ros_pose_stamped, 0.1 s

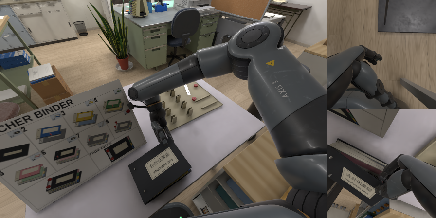R 365 -50 799, -95 -27 -14, 16 -5 -99, 1, tips 17 37 124, 24 56 124, 6 54 125, -13 51 120. L -86 325 323, 69 -11 -72, 56 -54 62, 96, tips 17 13 122, 29 -106 123, 6 -107 125, -18 -107 121. Base. Head -8 48. Camera 128 -11 1263, 66 -9 -74, -14 -99 0
right_pose: {position: {x: 0.3651, y: -0.0499, z: 0.7990}, orientation: {x: -0.483, y: -0.580, z: 0.542, w: 0.369}}
right_gripper: {position: 0.0011}
right_thumb: {thumb_x: 0.0168, thumb_y: 0.0371, thumb_z: 0.1240}
right_index: {index_x: 0.0243, index_y: 0.0558, index_z: 0.1244}
right_middle: {middle_x: 0.0056, middle_y: 0.0535, middle_z: 0.1253}
right_ring: {ring_x: -0.0130, ring_y: 0.0514, ring_z: 0.1203}
left_pose: {position: {x: -0.0861, y: 0.3255, z: 0.3226}, orientation: {x: 0.824, y: 0.424, z: 0.303, w: 0.222}}
left_gripper: {position: 0.0960}
left_thumb: {thumb_x: 0.0169, thumb_y: 0.0127, thumb_z: 0.1219}
left_index: {index_x: 0.0291, index_y: -0.1060, index_z: 0.1235}
left_middle: {middle_x: 0.0056, middle_y: -0.1069, middle_z: 0.1246}
left_ring: {ring_x: -0.0180, ring_y: -0.1070, ring_z: 0.1210}
base: {forward: 0.0000, left: 0.0000, turn_left: 0.000}
head: {pan: -0.140, tilt: 0.837}

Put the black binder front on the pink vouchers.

right_pose: {position: {x: 0.3652, y: -0.0552, z: 0.7954}, orientation: {x: -0.506, y: -0.598, z: 0.525, w: 0.332}}
right_gripper: {position: 0.0056}
right_thumb: {thumb_x: 0.0168, thumb_y: 0.0336, thumb_z: 0.1234}
right_index: {index_x: 0.0248, index_y: 0.0598, index_z: 0.1244}
right_middle: {middle_x: 0.0056, middle_y: 0.0586, middle_z: 0.1253}
right_ring: {ring_x: -0.0130, ring_y: 0.0545, ring_z: 0.1199}
left_pose: {position: {x: -0.0860, y: 0.3253, z: 0.3226}, orientation: {x: 0.824, y: 0.423, z: 0.303, w: 0.222}}
left_thumb: {thumb_x: 0.0168, thumb_y: 0.0126, thumb_z: 0.1220}
left_index: {index_x: 0.0291, index_y: -0.1059, index_z: 0.1235}
head: {pan: -0.138, tilt: 0.837}
